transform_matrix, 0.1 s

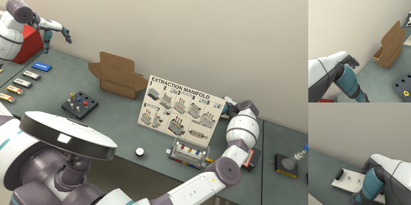R 1033 -189 23, -18 39 -90, 90 44 1, 50, tips 22 9 153, 21 104 155, 9 54 93. L 547 638 321, 0 0 -100, -100 0 0, 119, tips 21 14 152, 30 -130 154, 6 -130 154. Camera 39 -313 1063, 56 33 -76, 61 -78 11
right matrix: -0.403 0.897 -0.181 1.033 0.806 0.441 0.394 -0.189 0.433 0.013 -0.901 0.023; gripper: 0.050; thumb: 0.022 0.009 0.153; index: 0.021 0.104 0.155; middle: 0.009 0.054 0.093
left matrix: 0.000 -1.000 0.000 0.547 -1.000 0.000 0.000 0.638 0.000 0.000 -1.000 0.321; gripper: 0.119; thumb: 0.021 0.014 0.152; index: 0.030 -0.130 0.154; middle: 0.006 -0.130 0.154

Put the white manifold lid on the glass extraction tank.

right gripper: 0.031; thumb: 0.023 0.037 0.150; index: 0.024 0.078 0.152; middle: 0.009 0.054 0.089
left matrix: 0.000 -1.000 -0.001 0.547 -1.000 0.000 0.000 0.638 0.000 0.001 -1.000 0.321
